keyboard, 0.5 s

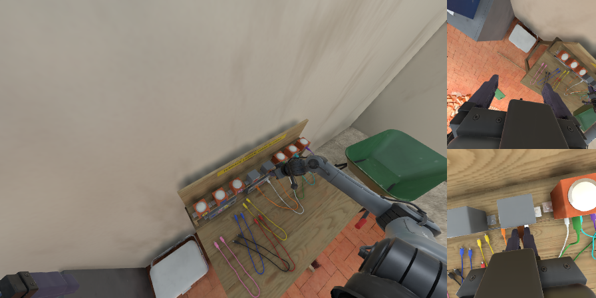R 292 778 427, -23 90 36, 83 0 55, 12. L -265 303 -67, 0 100 0, 53 0 85, 94. Base. Camera 956, 0 79 61, 100 0 0

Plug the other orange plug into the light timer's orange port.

R> d4 s6 z13
